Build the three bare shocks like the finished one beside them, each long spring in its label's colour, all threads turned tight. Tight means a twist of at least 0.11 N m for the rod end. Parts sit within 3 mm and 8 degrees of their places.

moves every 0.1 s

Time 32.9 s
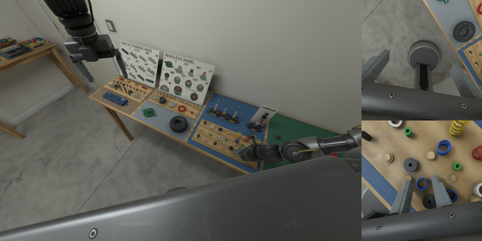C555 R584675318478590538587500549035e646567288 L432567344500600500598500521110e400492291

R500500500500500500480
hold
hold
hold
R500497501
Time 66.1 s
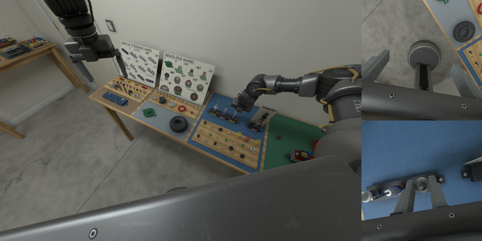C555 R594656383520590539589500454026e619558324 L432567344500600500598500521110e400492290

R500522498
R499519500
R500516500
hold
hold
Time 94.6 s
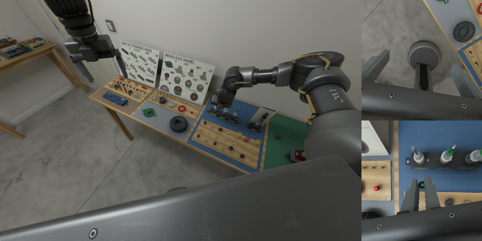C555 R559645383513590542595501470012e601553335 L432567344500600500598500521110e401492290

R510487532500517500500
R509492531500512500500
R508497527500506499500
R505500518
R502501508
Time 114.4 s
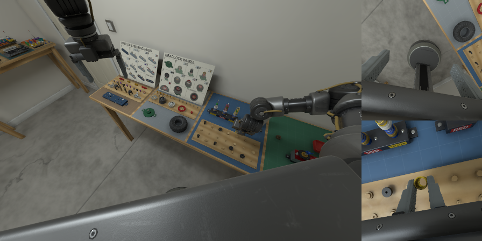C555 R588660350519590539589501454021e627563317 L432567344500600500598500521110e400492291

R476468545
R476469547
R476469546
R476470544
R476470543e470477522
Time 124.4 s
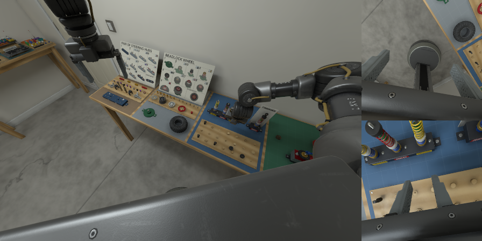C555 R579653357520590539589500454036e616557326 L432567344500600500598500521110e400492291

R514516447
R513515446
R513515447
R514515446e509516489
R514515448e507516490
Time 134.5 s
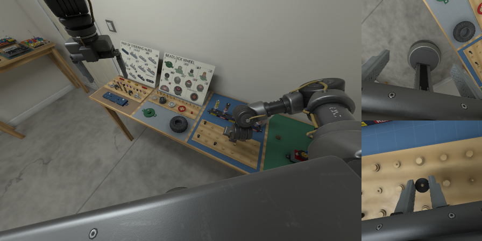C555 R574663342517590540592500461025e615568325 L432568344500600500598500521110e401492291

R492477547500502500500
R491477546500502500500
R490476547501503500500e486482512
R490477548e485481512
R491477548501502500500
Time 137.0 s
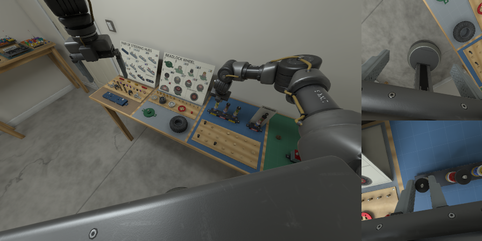C555 R563648398520590539589500454025e592558338 L432567344500600500598500521110e400492290

R500500499500500500510
hold
R500500500
hold
R499499498
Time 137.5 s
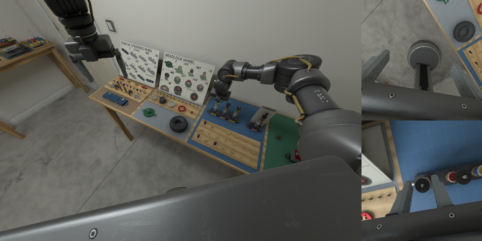C555 R563648398520590539589500454035e592558338 L432567344500600500598500521110e400492291

R495498491499499500500
R491496484499497500500
R490496483497491499500e505493499
R491498486496485498500e504492499
R492500488494481498500
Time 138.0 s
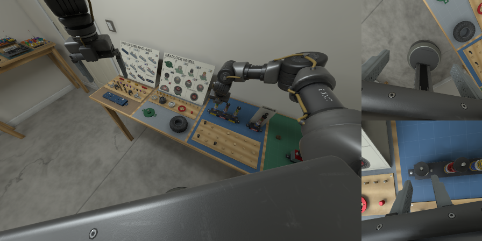C555 R558647392516591538595497468035e594556338 L432567344500600500598500521110e401492291

R492502488494481498500
R492503489494481498500
R491504489494481498500
R491505489494481499500
R491506490494482499500
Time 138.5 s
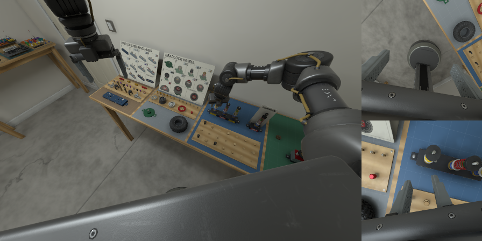C555 R554649386507595531600492502035e596555337 L432567344500600500598500521110e400492291

R492508490494482498500
R492508491494481498500
R492509491494481498500
R492509492494482499500
R493509491494482499500
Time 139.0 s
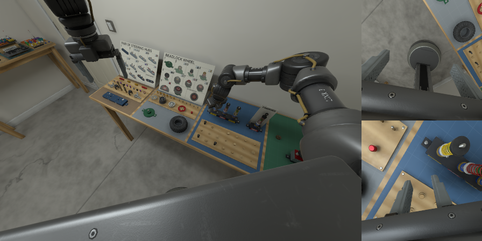C555 R550653381501597522593491535035e595555338 L432567344500600500598500521110e400492291

R493508491495481498500
R493509491495481498500
R493509492494482498500
R493509492494482498500e490499503
R493508491494482498500e488498504
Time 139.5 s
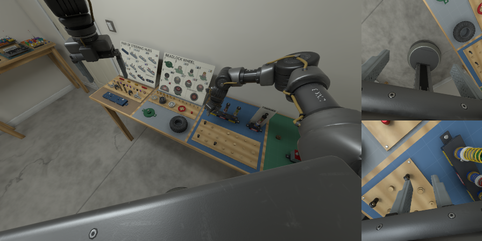C555 R547658377499599512576493565035e591556339 L432567344500600500598500521110e400492291

R493508491494481499500
R493508491494481499500
R493508491494482498500
R493509491494482498500
R493510491496487499500
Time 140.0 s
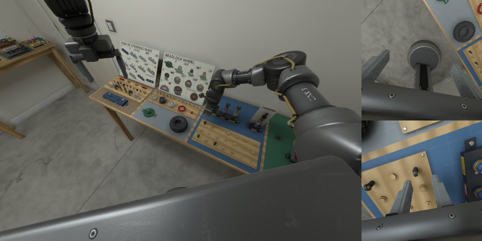C555 R543662372499600501550499586035e584557341 L432567344500600500598500521110e400492291

R492510491498492499500
R495507494499496499500
hold
hold
hold
R499512500500500500488
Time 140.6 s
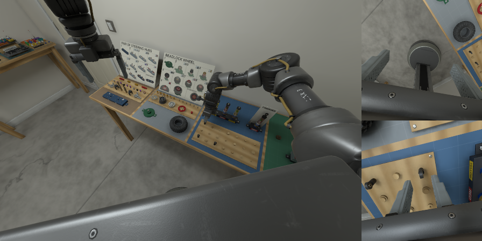C555 R541665370500600500546500589035e581559341 L432567344500600500598500521110e400492291

R498525500
R498529499
R499522500
R500512500
hold
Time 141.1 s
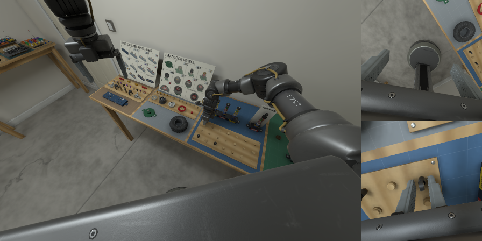C555 R541676370500600500546500589023e578567341 L432567344500600500598500521110e401492290

hold
hold
R500500500500501500485
hold
R500500500
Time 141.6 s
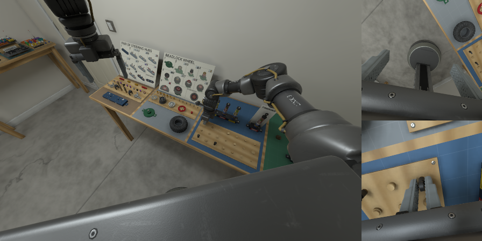C555 R541676370500600500547500588012e578567341 L432567344500600500598500521110e400492291

hold
R500497500
R502483502500500500495
R505468506
R511459514
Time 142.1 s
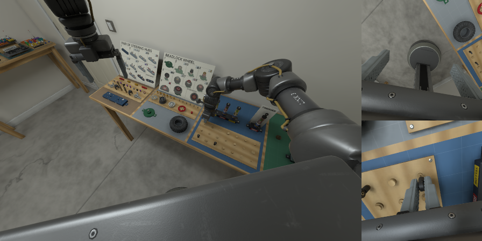C555 R542669371500600500547500588012e580562341 L432567344500600500598500521110e400492290

R518457521
R522457525
R522457526500501500500
R521459525
R521460527500501500500
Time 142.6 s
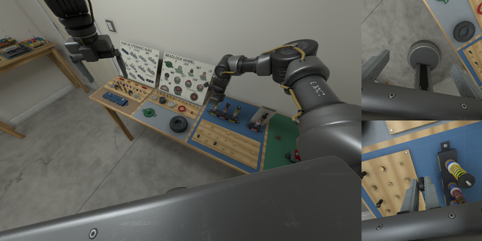C555 R551647384500600500547500588012e585548341 L432567344500600500598500521110e400492291

R522468528
R522478528
R520490523
R515497518
R508501510
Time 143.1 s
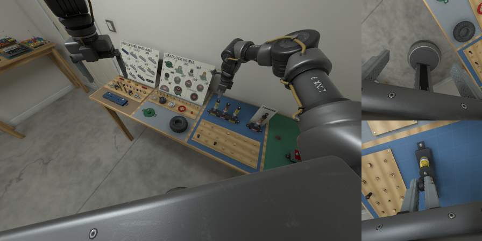C555 R562637396500600500548500588012e581544342 L432567344500600500598500521110e400492291

hold
hold
hold
hold
R500506500
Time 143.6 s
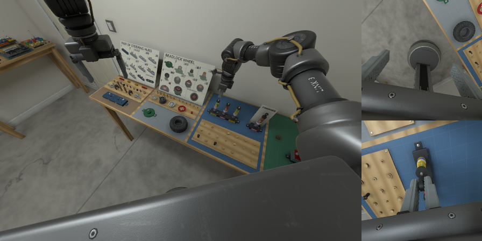C555 R562638397500600500548500588012e580545342 L432567344500600500598500521110e400492291

R500511500
R499513500
R499510500
R500509500
R500508499
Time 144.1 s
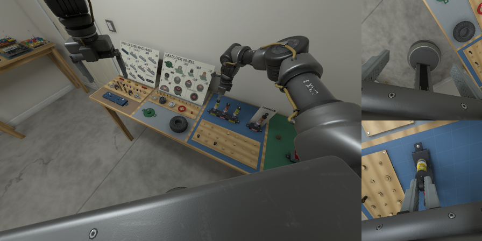C555 R562643397500600500548500588012e579548342 L432567344500600500598500521110e400492291

R500505499
hold
hold
R500502499500522500500
R500502499500544500500
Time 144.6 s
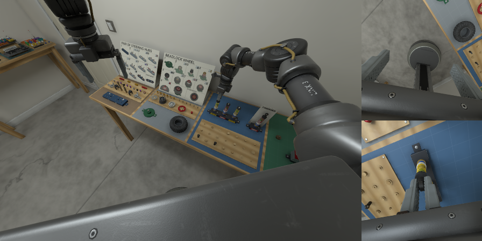C555 R562644397500600501556499583012e579549343 L432567344500600500598500521110e400492291

R500502499500555500500
R500502499500555500500
R500502499500556501500
R500502499500556501500
R500502499499555501500e498507501
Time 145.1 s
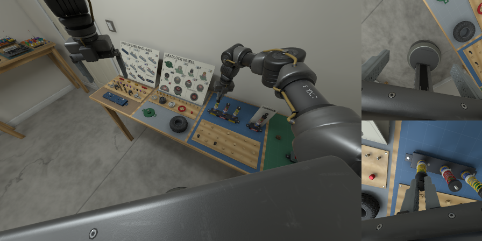C555 R562644397500600501600500500012e580555342 L432567344500600500598500521110e400492291

R500502499499556500500
R500502499499556500500e497502501
R500502499500556500500e500499501
R500502499500555500500
R500502499500555500500e500502500
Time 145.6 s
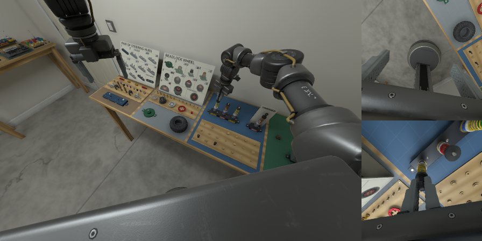C555 R562644397500600501548500412012e580556342 L432568344500600500598500521110e400492291

R500502499500556500500e500500500
R500502499500556500500e500499500
R500502499499555501500
R500502499499556501500e498502500
R500502499500555500500e500500500
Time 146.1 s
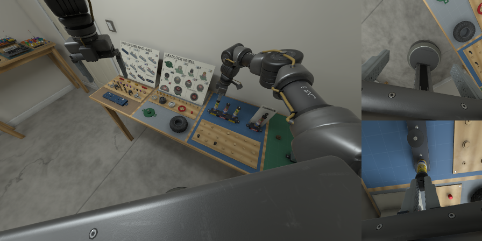C555 R562644397500600500453500411012e579556342 L432567344500600500598500521110e401492291

R500502499500556500500e500500501
R500502500500556500500e499501500
R500502500500556500500e499500501
R500502500500556500500
R500502500500556501500e501502501
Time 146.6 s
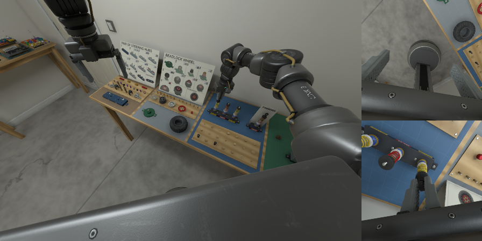C555 R562644397500600500401500490012e579556342 L432567344500600500598500521110e401492291

R500501500500556501500e501499501
R500501500500555500500
R500501500500555500500
R500501500500551500500
R500501500500533501500
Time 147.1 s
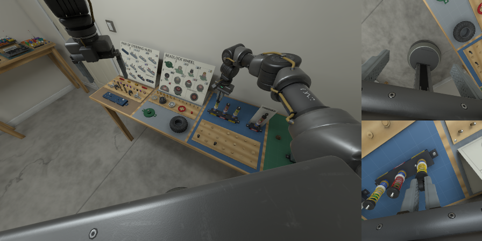C555 R562644397500600500432500574012e579558342 L432568344500600500598500521110e400492291

R500501500500513501500
R500501500500503500500
hold
hold
R500501500500500500513
hold
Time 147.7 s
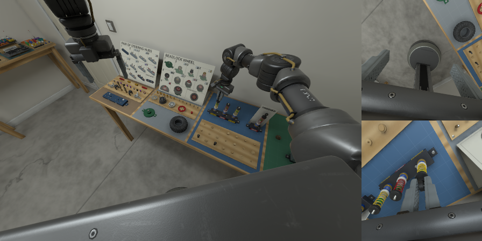C555 R562644397500600500437500578012e579559342 L432568344500600500598500521110e400492291

hold
R500500500
R500500499500498500500
R500501499500492500500
R500503500500482500500
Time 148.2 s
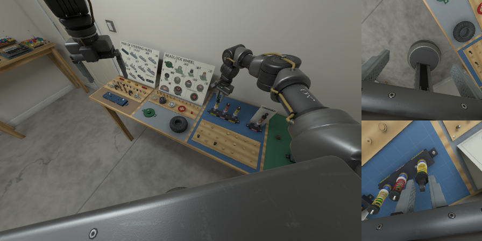C555 R562645397500600500434500575025e579559342 L432568344500600500598500521110e400492291

R500502500500466500500e500493501
R500501500500452500500
R500500500500444500500
R500500500500442500500
R500500499500442500500
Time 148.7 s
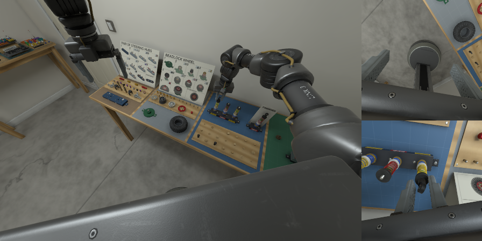C555 R562645397500600500401500513025e579555342 L432567344500600500598500521110e400492290

R500499500500443500500e499488500
R500499500500443500500
R500499500500443500500
R500500499500443500500
R500500500500443500500e499498500
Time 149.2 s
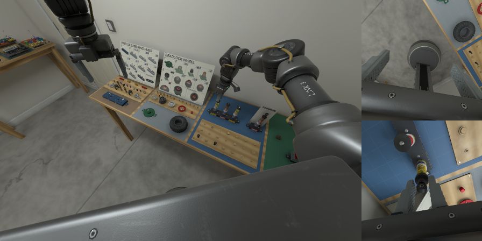C555 R562645397500600500437500422025e579550343 L432567344500600500598500521110e401492291

R500500500500443500500e499501500
R500500500500442500500e500503500
R501500500500443500500
R501501499500442500500e501500500
R500499500501443500500e503499500
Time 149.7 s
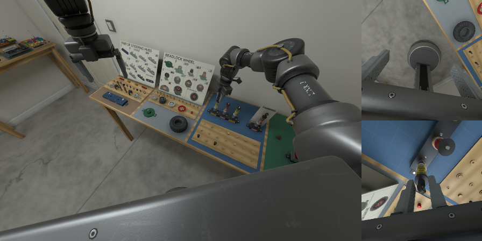C555 R562645397500600500543500410025e578550343 L432567344500600500598500521110e400492290

R500500500501442500500e503501500
R500500500500442500500e499500500
R500500499500442500500e500500500
R500499500500443500500e501502500
R500500500500443500500
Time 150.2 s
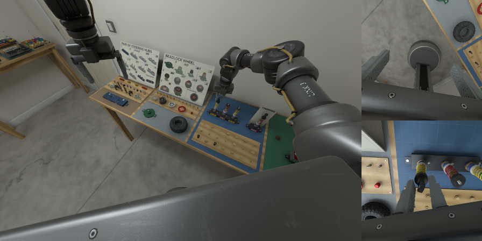C555 R562646397500600500599500490025e579551342 L432568344500600500598500521110e400492291

R499501500500442500500e499501500
R500498501501442500500
R500500499500443500500e500501500
R500499499500443500500e501501500
R500500500500443500500e500502500
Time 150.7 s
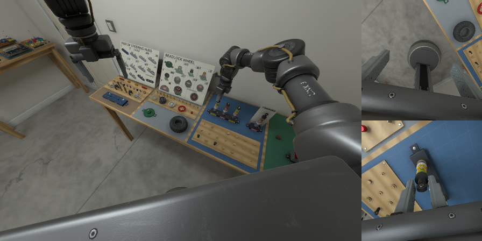C555 R562645397500600500561500580025e579550343 L432567344500600500598500521110e400492291

R501500500500442500500
R500500500500442500500e499499500
R499500499500442500500
R500500499500442500500
R500499500500446500500
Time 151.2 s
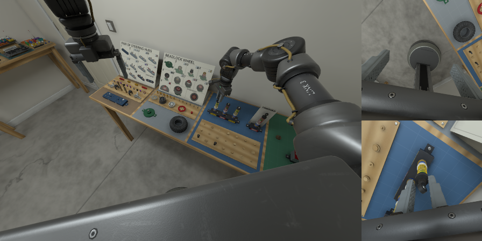C555 R562646397500600500463500593025e578548343 L432568344500600500598500521110e400492291

R500499500500465500500
hold
hold
hold
R500500500500500500483
hold
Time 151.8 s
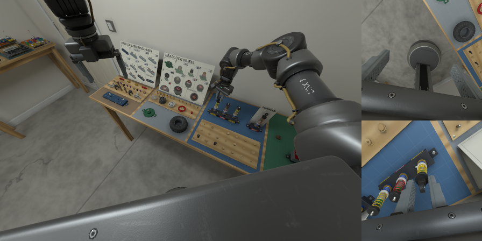C555 R562645397500600500436500577025e577546343 L432567344500600500598500521110e400492291

hold
hold
hold
hold
R500500499500513500500
R500500499500535500500
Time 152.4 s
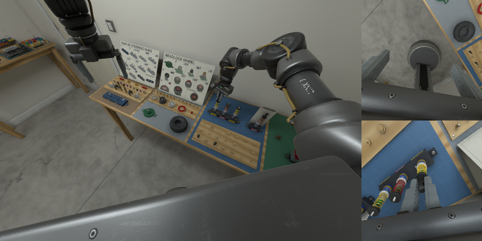C555 R562645397500600500441500581012e578546343 L432568344500600500598500521110e400492291

R500500499500552500500
R500500500500558500500
R500500500500558500500
R500500500500558500500
R500500500500559500500
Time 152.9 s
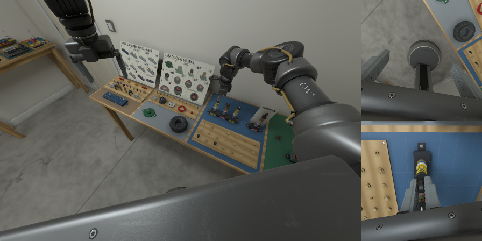C555 R562645397500600500534500594012e579552342 L432567344500600500598500521110e400492291

R500500500500560500500
R500500500500558500500
R500500500501559500500
R500500500501559500500e503504499
R500500500500558500500
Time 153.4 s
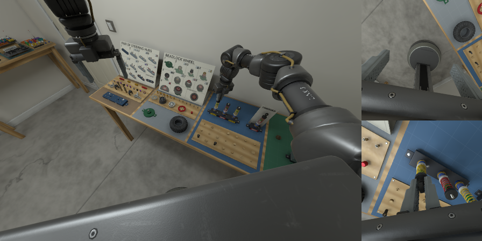C555 R562645397500600500599500516012e579557342 L432568344500600500598500521110e400492291

R500500500500558500500e499499499
R500500500500559500500e501498499
R500500500500559500500e501498499
R500500499500559500500
R500500499500559500500e500500500
